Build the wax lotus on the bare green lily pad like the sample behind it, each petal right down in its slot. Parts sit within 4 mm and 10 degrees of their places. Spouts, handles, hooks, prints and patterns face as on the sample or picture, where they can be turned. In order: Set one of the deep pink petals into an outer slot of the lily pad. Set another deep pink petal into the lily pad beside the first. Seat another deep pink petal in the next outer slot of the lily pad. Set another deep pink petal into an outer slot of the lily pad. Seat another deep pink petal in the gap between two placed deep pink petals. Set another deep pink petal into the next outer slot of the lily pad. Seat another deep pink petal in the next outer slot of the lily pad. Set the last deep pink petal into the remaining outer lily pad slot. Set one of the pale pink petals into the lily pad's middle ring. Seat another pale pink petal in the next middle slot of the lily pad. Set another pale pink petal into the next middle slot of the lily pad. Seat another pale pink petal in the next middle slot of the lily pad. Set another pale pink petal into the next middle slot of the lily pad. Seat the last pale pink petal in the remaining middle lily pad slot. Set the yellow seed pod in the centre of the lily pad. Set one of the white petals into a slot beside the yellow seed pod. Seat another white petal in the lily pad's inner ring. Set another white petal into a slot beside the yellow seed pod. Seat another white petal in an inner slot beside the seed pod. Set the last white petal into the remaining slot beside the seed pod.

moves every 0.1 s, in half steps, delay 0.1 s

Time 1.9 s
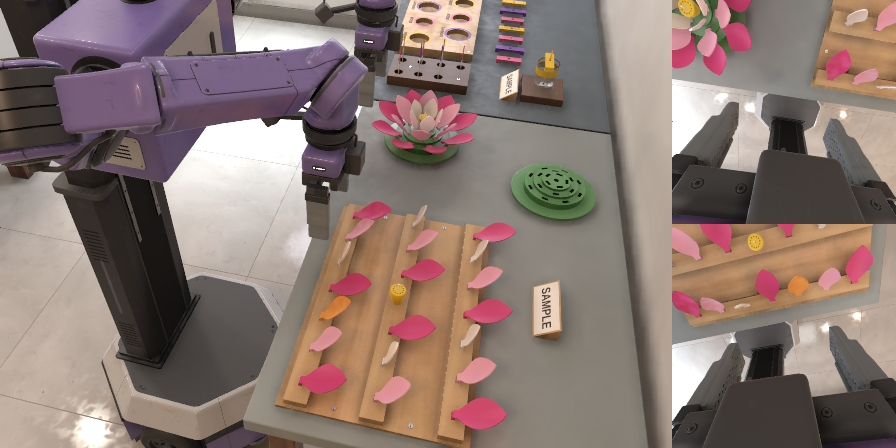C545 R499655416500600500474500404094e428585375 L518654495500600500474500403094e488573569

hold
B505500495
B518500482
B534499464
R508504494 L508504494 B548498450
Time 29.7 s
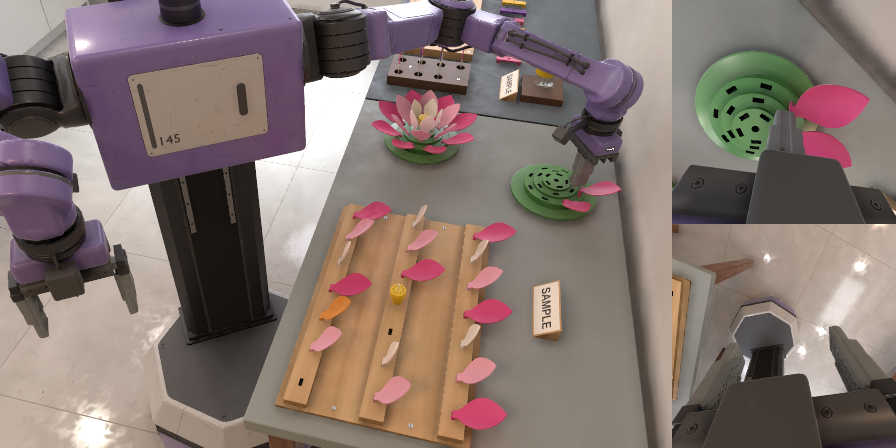C545 R426655368500600500406500465094e351584402 L621700485500600500536500407000e556640538

L504506496500420500500
L502510498500454500500
L500516502
L498522504
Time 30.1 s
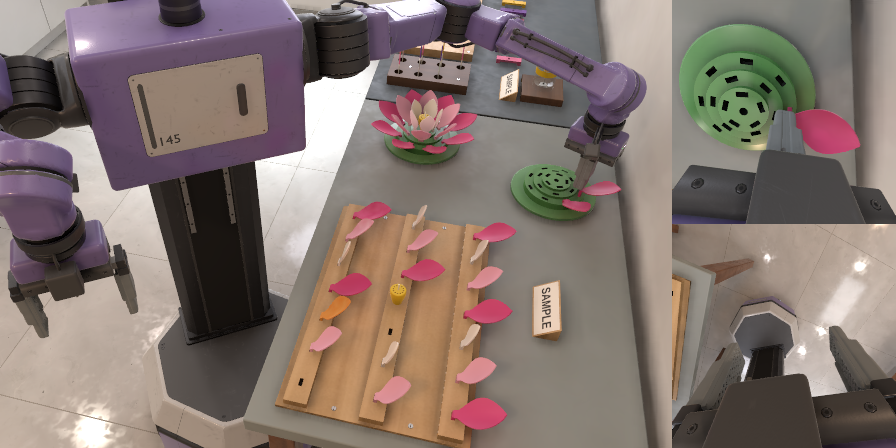C545 R426655368500600500406500465094e351585402 L622701485500600500580500439000e557638537

L498524504
L498524504
L500522502
hold
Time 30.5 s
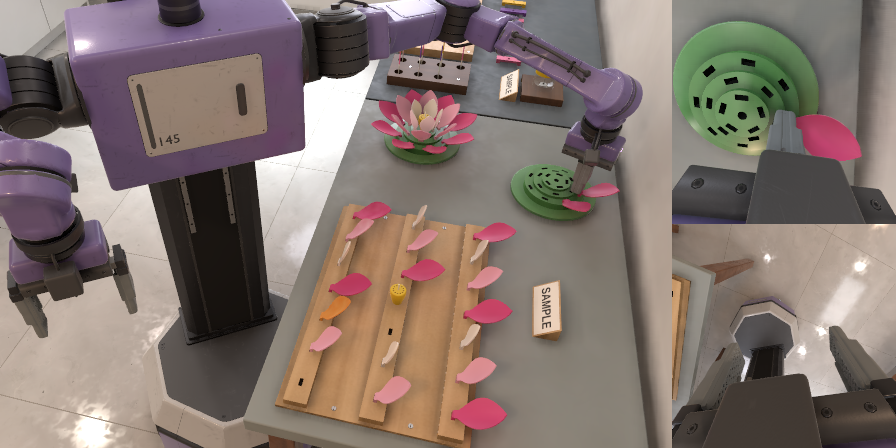C545 R426655368500600500406500465094e351584402 L622704485500600500581500442000e557638537

hold
hold
L500496502
L500478502
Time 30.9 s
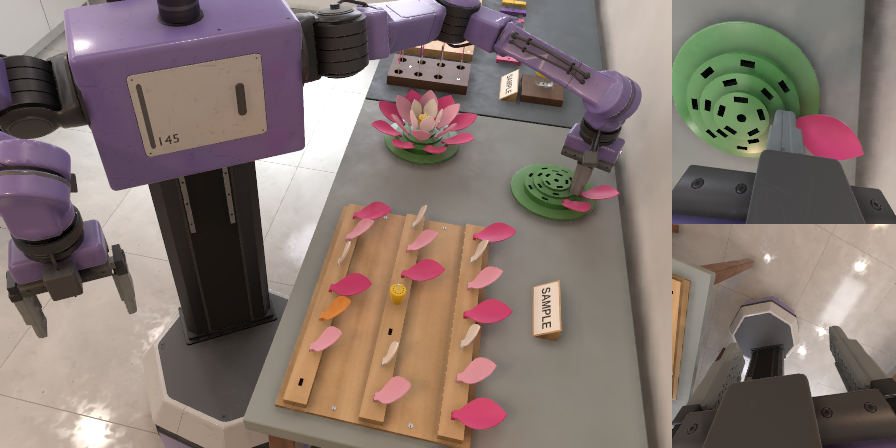C545 R426655368500600500406500465094e351585402 L622705485500600500581500442000e557638537

L500446500e496498506
L496414492e498492504
L484406463e506488494
L469416428500500500523
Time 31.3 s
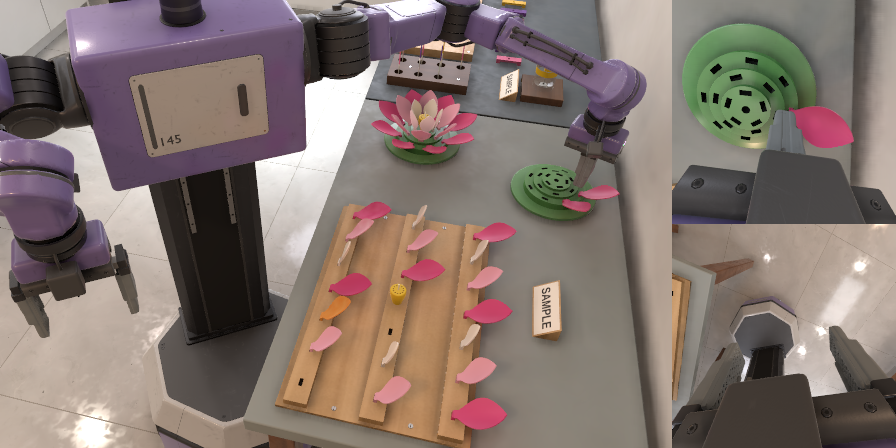C545 R426655368500600500406500465094e351585402 L622697485500600500581500442000e557638538

L455444390
L444468369500502502500
L433486359500516502500
L429494362500534500500
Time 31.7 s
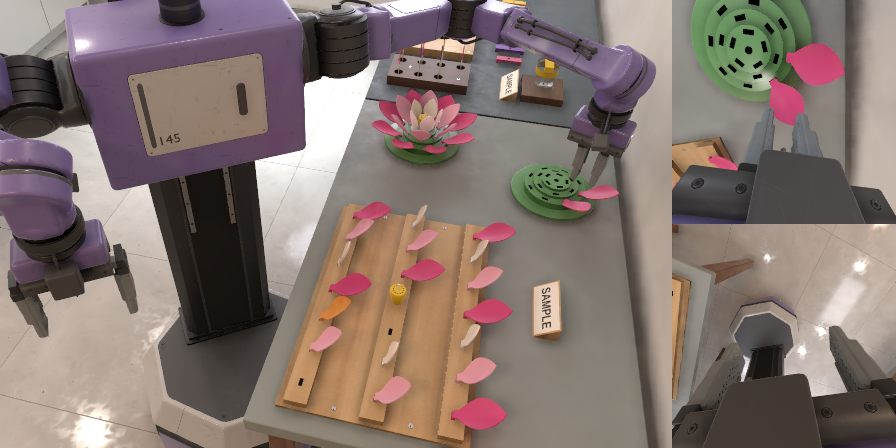C545 R426655368500600500406500465094e351584402 L615686469500600500581500442023e561634533

L432498383500566500500
L440498407500594498500
L449498429500612498500
L457500444500618498500
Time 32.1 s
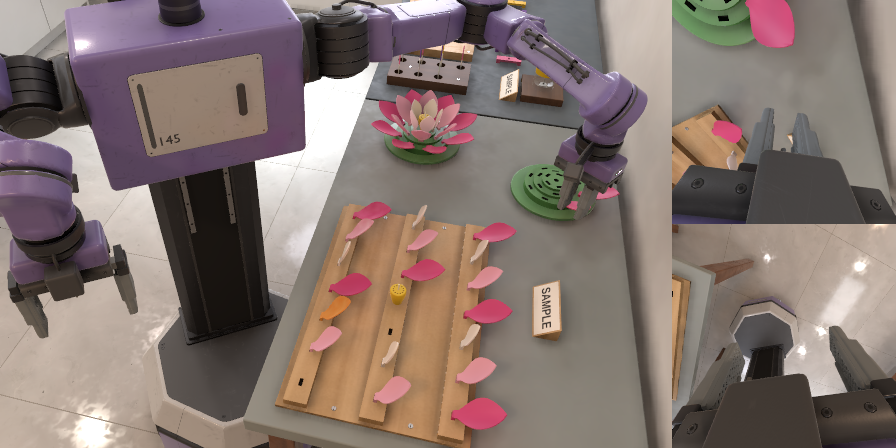C545 R426655368500600500406500465094e351584402 L603685448500600501558500418023e567632523

L462500454500618500500
L464500458500618500500
L464498460498618498500
L462500462498618498500
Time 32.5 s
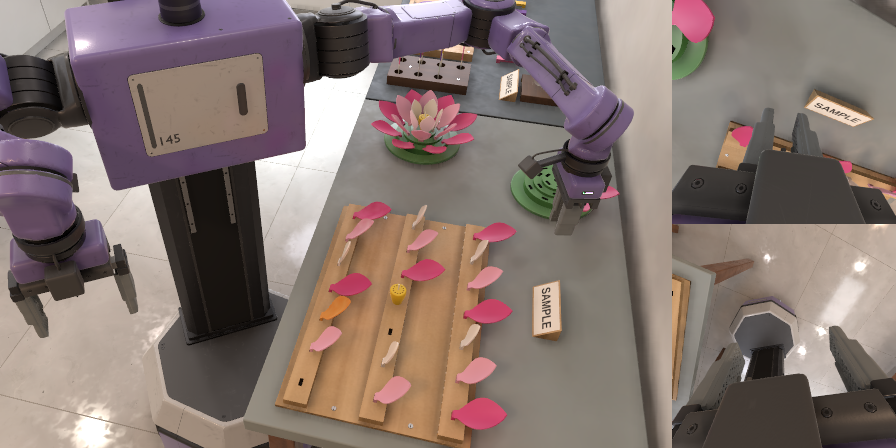C545 R426655368500600500406500465094e351584402 L596685439502600500490500400023e569631518

L460500462498620498500
L460500464500620498500
L460500466500620500500
L458500466498618500500
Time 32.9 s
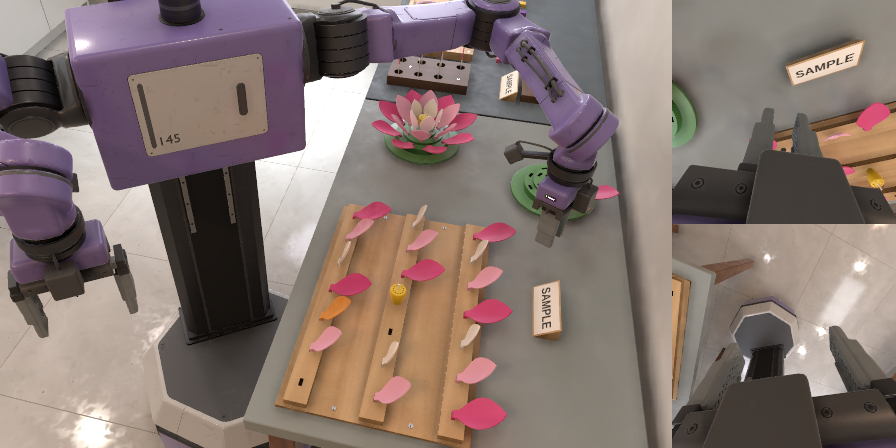C545 R426655368500600500406500465094e351584402 L589685432502600498427500432023e571630515

L458500466498618500500
L456500468498618500500
L455498470498620500500
L453498470498620500500
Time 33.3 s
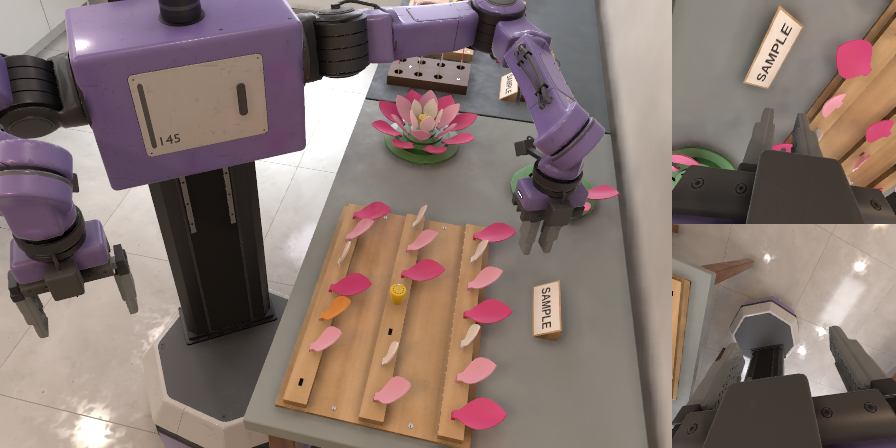C545 R426655368500600500406500465094e351584402 L582685426500600496400500497023e572629511

L453500472498620500500
L453500472498618502500
L451500474498618502500
L449500472498618502500
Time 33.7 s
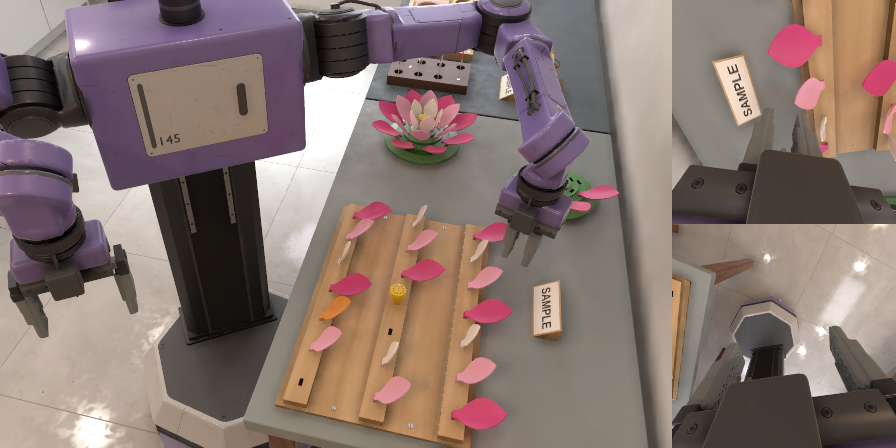C545 R426655368500600500406500465094e351584402 L574685421497600497423500564023e573628507

L443502469498618502500
L436504467500616502500
L426510464500602502500e507492442
L424518462500584502500e505496440
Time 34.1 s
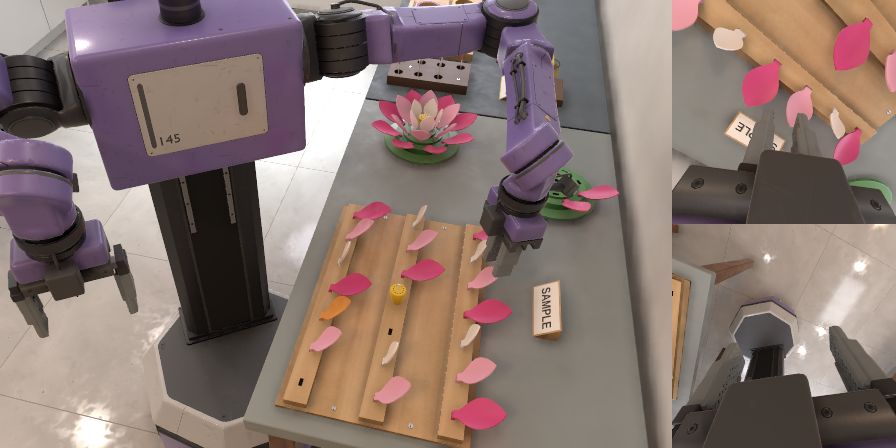C545 R426655368500600500406500465094e351584402 L564685416494600499483500599023e574625500

L439526471500554502500
L461528480498528500500
L482520491
L492510498
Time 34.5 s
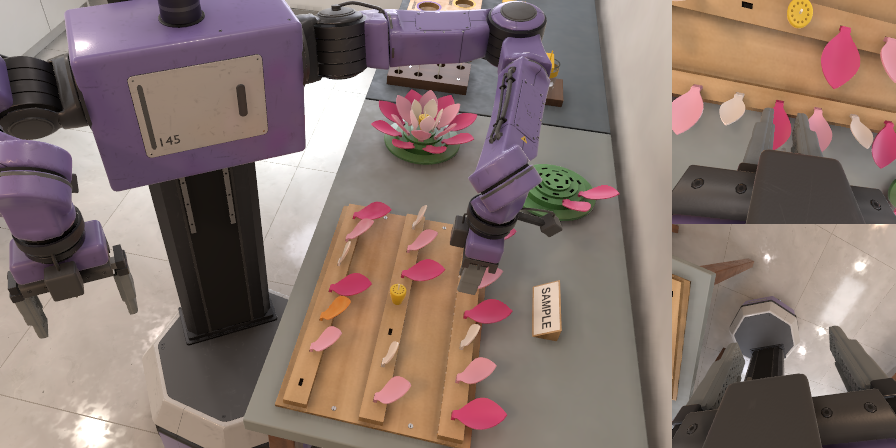C545 R426655368500600500406500465094e351585402 L553689410494600502523499597023e575625491

hold
hold
hold
L502516500
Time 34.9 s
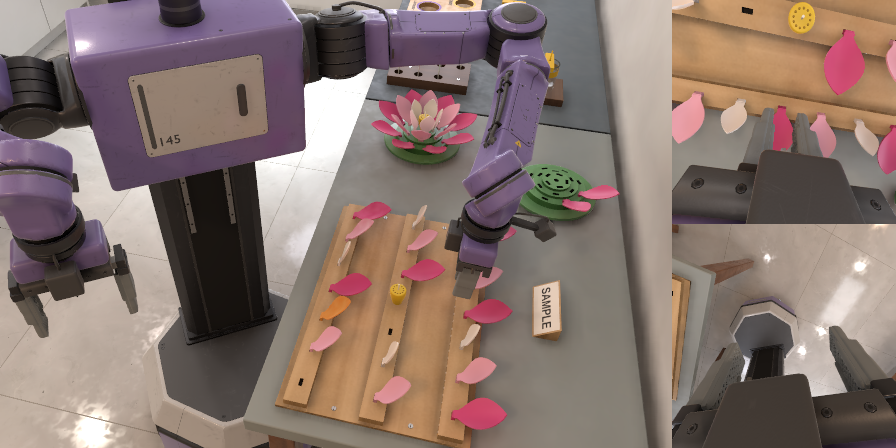C545 R426655368500600500406500465094e351585402 L552690410494600501523500597023e575625491

L502532500
L502554500
L502562500
L502562500
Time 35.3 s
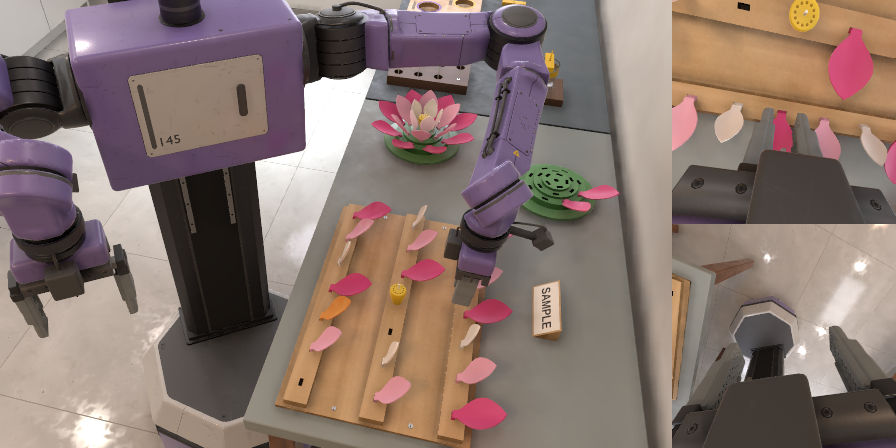C545 R426655368500600500406500465094e351585402 L553696410494600501523500597023e575626490

L500554500500500500500
L500540500
L500526500
L500512500
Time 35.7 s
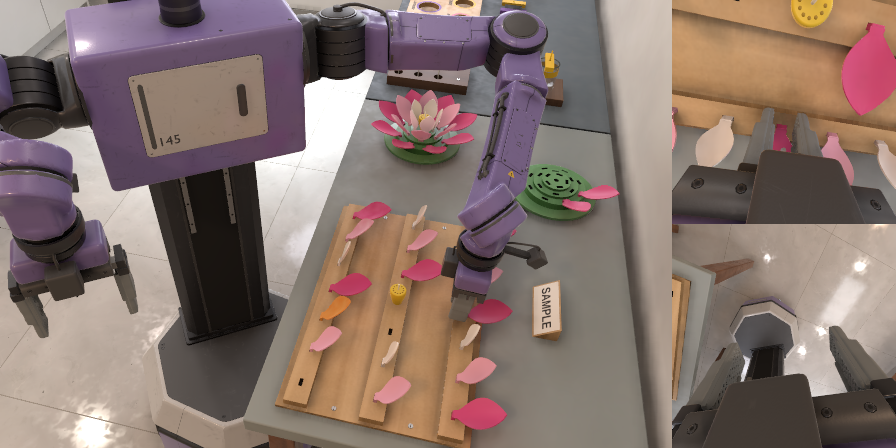C545 R426655368500600500406500465094e351585402 L553705410494600502523500597023e575628488

hold
hold
L500500500500500500484
hold
hold
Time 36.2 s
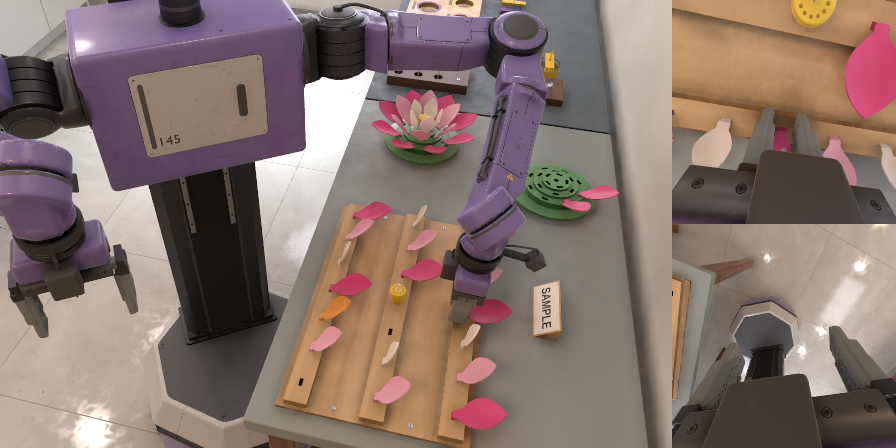C545 R426655368500600500406500465094e351585402 L553707410494600501523500597023e575628488

hold
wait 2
L502490500500500500504
L502476500
L500450500
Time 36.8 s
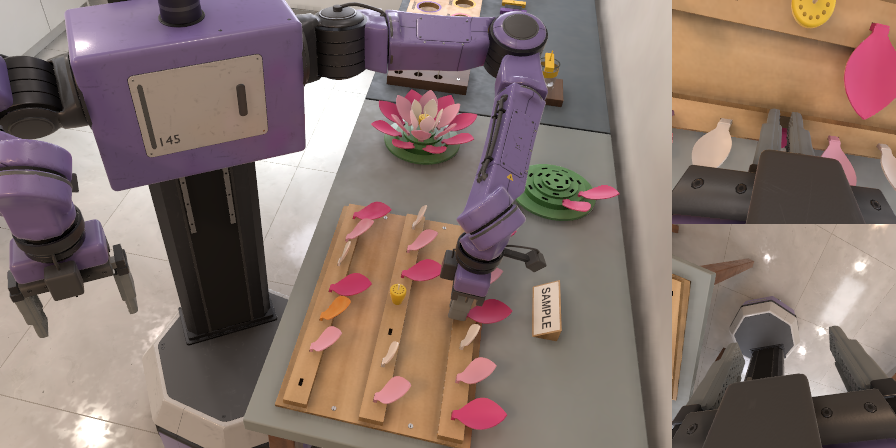C545 R426655368500600500406500465094e351585402 L553706410493600502523500597011e575628488

L500426500
L500404500
L504394506e499484518
L523406529e498494542
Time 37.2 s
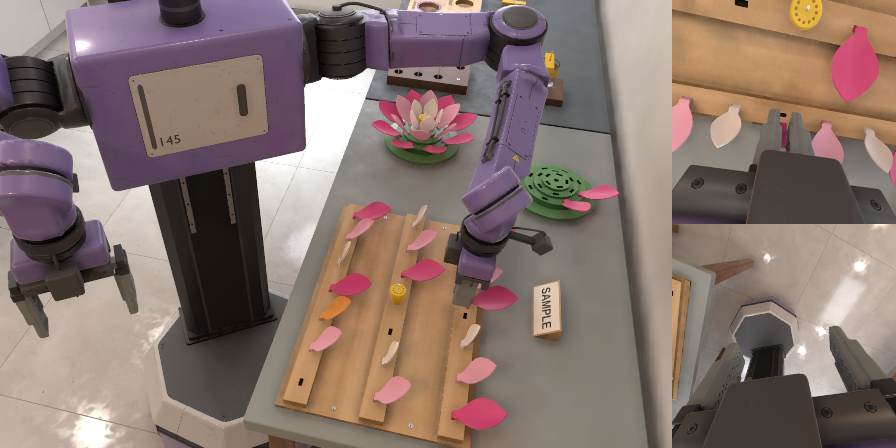C545 R426655368500600500406500465094e351585402 L553695410494600501523501597011e575625490

L547428558502496500500
L576456590500492498500
L593476611500486498500
L602492623500482498500
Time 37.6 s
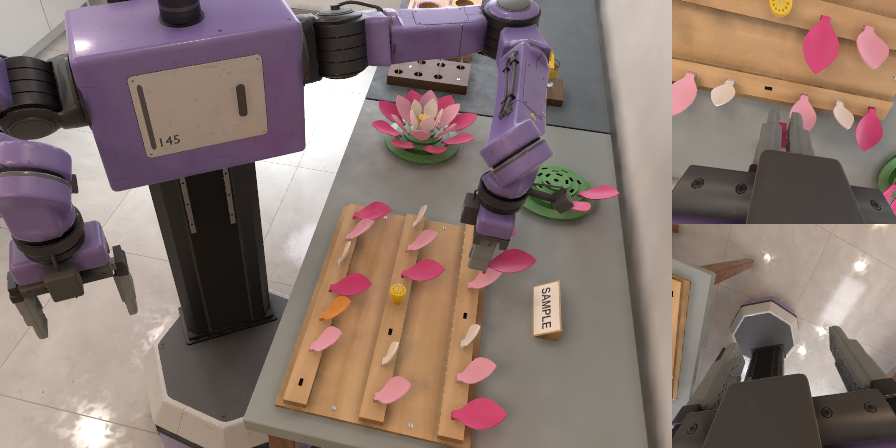C545 R426655368500600500406500465094e351585402 L559681418494600501521501598011e574626501

L604498627502480498500
L606502629502480496500e451538610
L606502627502480496500
L606502629502480494500
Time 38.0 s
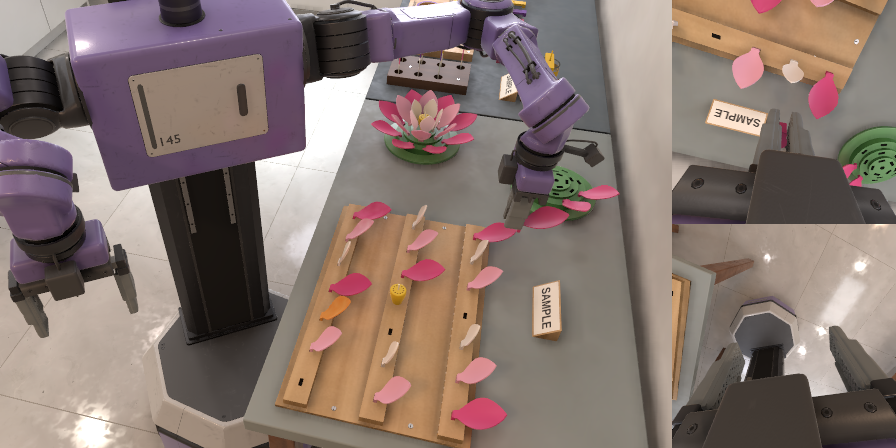C545 R426655368500600500406500465094e351585402 L577680439495600499511501599011e568633522

L606502629502480496500
L608502629502480496500
L606502629502480496500
L606506629502480496500
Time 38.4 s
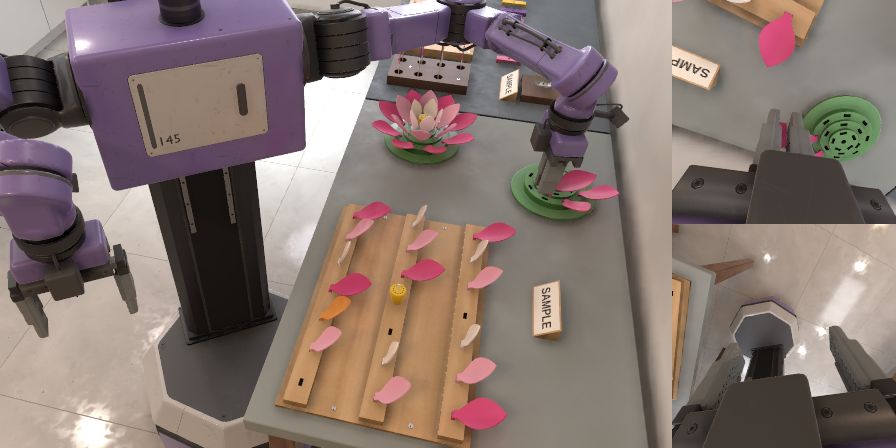C545 R426655368500600500406500465094e351585402 L596680461497600499499501600011e559638535

L604512627502480496500
L600530621502484496500
L591550609502488496500
L564576577
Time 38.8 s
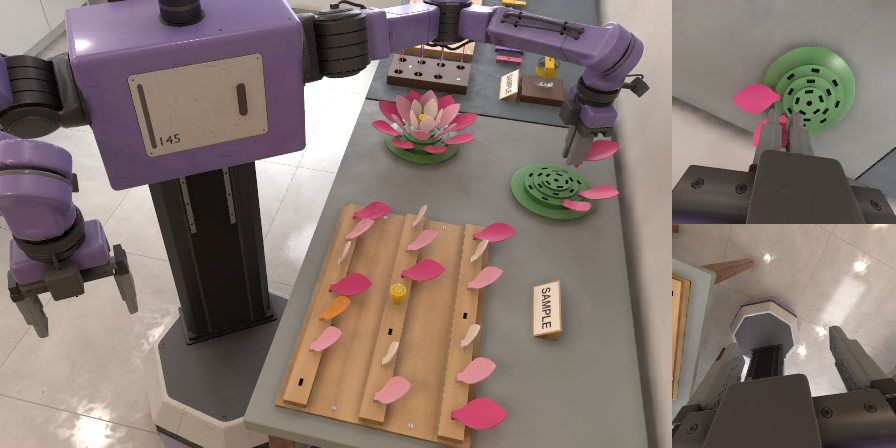C545 R426655368500600500406500465094e351585402 L614682482498600499487500599011e555641539

L536590546e490534500
L513582519500498498500e490532500
L504562506e492524500
L500534500e496516498
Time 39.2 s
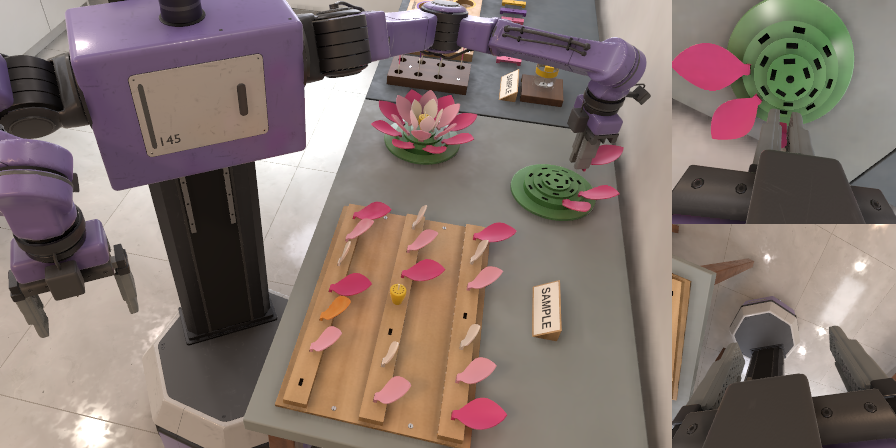C545 R426655368500600500406500465094e351585402 L622695493499600500485500599011e553646539

Le498506500
hold
hold
hold
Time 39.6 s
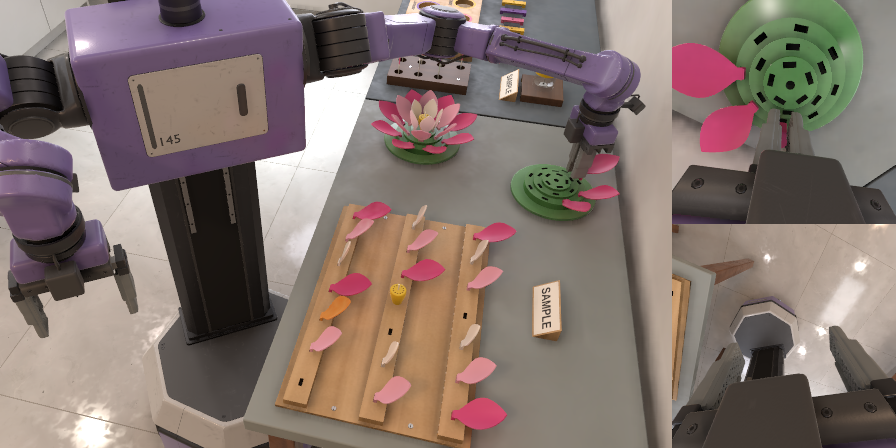C545 R426655368500600500406500465094e351585402 L622700493500600500484500599011e552648539

L504506500
L506512502
L506516502
L502514500
L500512500
